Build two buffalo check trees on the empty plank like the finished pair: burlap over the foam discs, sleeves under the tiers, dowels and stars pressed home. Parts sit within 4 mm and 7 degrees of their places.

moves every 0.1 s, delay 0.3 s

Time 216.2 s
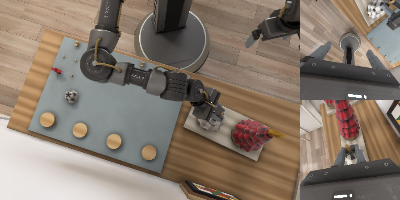C581 R572747274564571470457500410029e467696307 L596696327500600500402500478110e626599382

hold
R499500500500500500519
hold
hold
hold
hold
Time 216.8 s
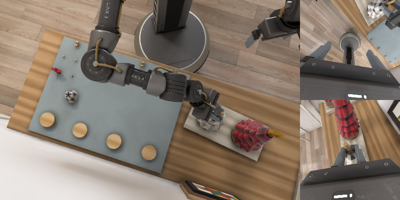C581 R572749274564571470457500410034e466697307 L596696327500600500402500478110e627599382

R501499501
hold
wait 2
R489493505
R478486510
R465483513500503500500
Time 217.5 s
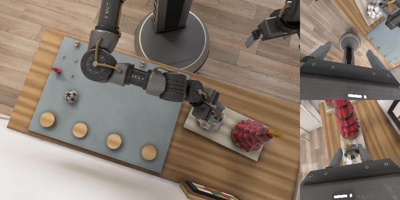C581 R572749274564571470457500410048e466697307 L596696327500600500402500478110e626599382

R457486515500506500500
R449494513500511500500
R446504510500514500500
R444510509500517500500e458501522
R443512508500518500500e459498523
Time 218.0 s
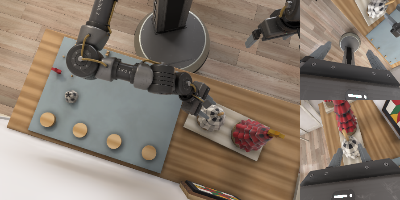C581 R560743279563571467454500411048e454694311 L596696327500600500402500478110e627599382

R442512508500519500500e461499525
R442512509501519500500
R442511509501519500500
R442512509500518501500
R441512509500519501500
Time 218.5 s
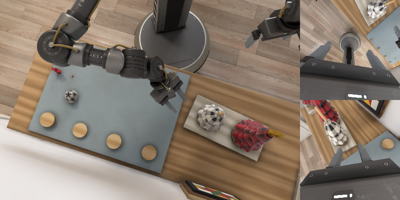C581 R531747283551570450430500428048e433694322 L596696327500600500402500478110e627599382

R441512509500519500500
R441511509500519500500
R441511510500518500500
R442511510500518501500
R442512510500519501500
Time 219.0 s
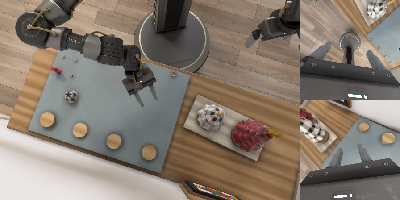C581 R502753288532571437411500455048e416694337 L596696327500600500402500478110e627599382

R442511510500519500500
R441511510500519500500
R441511510500518500500
R440511511500519500500
R441511512500519500500
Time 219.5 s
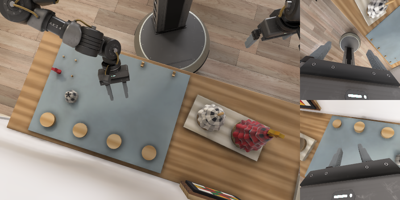C581 R472758293510571430401500486048e403691357 L596696327500600500402500478110e627599382

R442511511499518501500
R442511511499518501500
R443510511500518500500
R449509511500517500500e496493517
R455509510500514500500
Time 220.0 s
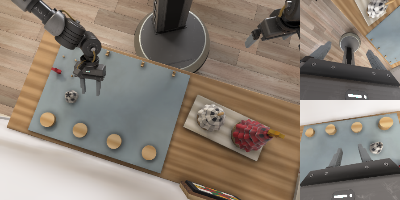C581 R443764298488571430402500518048e396684373 L596696327500600500402500478110e627599382

R472505506500509500500
R489502503
hold
hold
hold
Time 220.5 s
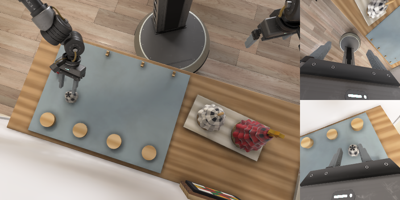C581 R419769303470571436409501542048e394680381 L596696327500600500402500478110e627599382

hold
hold
R498507495
R496515490500500501500
R494523488
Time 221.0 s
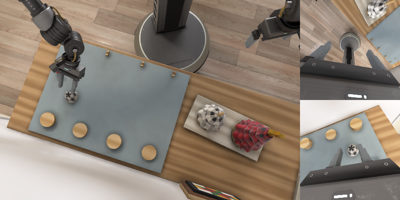C581 R419769303470571436410500543048e394680381 L596696327500600500402500478110e627599382

R495525489
R497522493
R499517497
R500509500
hold
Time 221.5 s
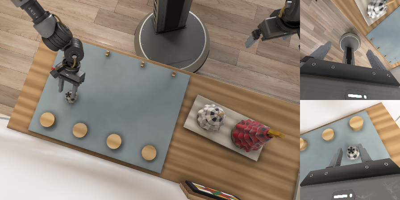C581 R417777299469571436410500543048e395684376 L596696327500600500402500478110e627599382

hold
hold
hold
R500500500500500500476
hold
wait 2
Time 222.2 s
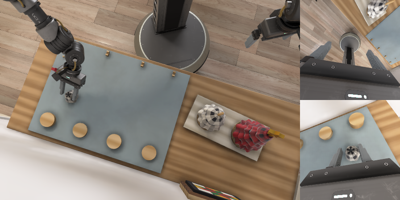C581 R417781298469571436410500543048e396687373 L596696327500600500402500478110e627599382

hold
hold
hold
R500499500500500500490
hold
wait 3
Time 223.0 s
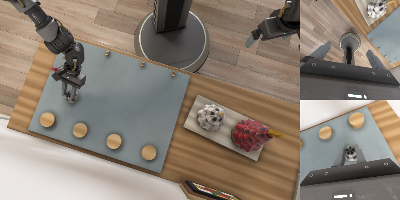C581 R417781298469571436410500543030e396687373 L596696327500600500402500478110e627599382

hold
R501486500
R505473500500499500500
R519465497500494500500
R535467494500488500500
R547470491500484500500
R553475490500482500500
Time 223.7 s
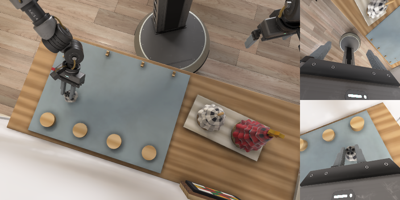C581 R418775298470571436409500542029e395684376 L596696327500600500402500478110e627599382

R557477489500481499500
R557478490500481500500
R557477490500481500500
R557477490500481500500
R556477490500482499500
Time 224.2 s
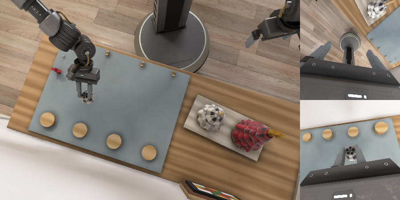C581 R442761294490570430401500514029e396684374 L596696327500600500402500478110e626599382

R556477491500482500500e515505465
R556477491501481500500e518501463
R557476491500481500500
R557477492500481500500
R557477492500481500500
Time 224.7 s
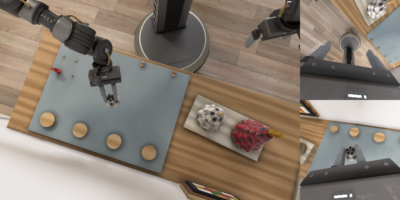C581 R471749289513570430402500481029e401688360 L596696327500600500402500478110e626599382

R556477492501481499500
R557476492500481499500
R556476493500481500500e528492466
R556476493500481500500e532489468
R556477493500481500500
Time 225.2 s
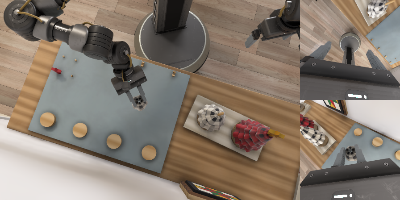C581 R499737285535571439413500450029e412687341 L596696327500600500402500478110e626599382

R556477493500481499500
R555477494500481499500
R554477494500482499500
R555479493500483500500
R556482493500485500500
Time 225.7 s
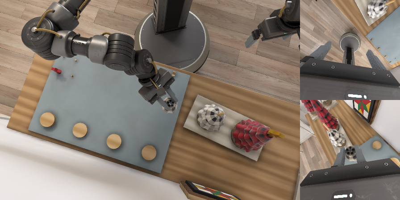C581 R528726281554571454435500424029e428683324 L596696327500600500402500478110e627599382

R557488492500489500500e548490478 Le500501500
R557495491499493500500
R554503491
R549509492500499499500
R531517494
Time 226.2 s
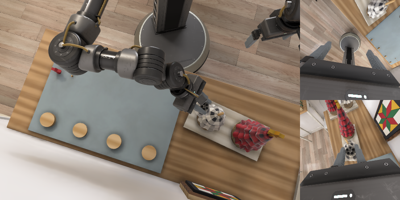C581 R555717277563571469456501410029e450679312 L596696327500600500402500478110e626599382

R514521497
R502515499
hold
hold
hold
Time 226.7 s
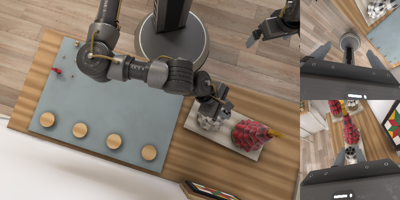C581 R573724274564571470458501409029e468682306 L596696327500600500402500478110e627599382

hold
hold
hold
R499500499
R499501499
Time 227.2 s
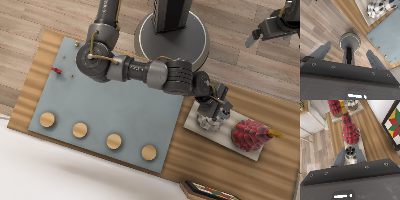C581 R573724274564570470457501410029e468683306 L596696327500600500402500478110e627599382

R500502500
R500504500
R500505500
R499505500
R500505500
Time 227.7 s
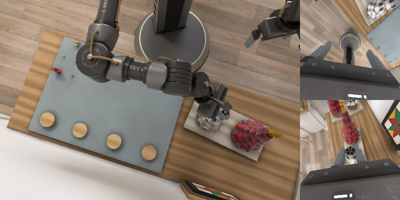C581 R572725274564570470457501410029e467683306 L596696327500600500402500478110e627599382

R500505500
hold
hold
hold
R500509501
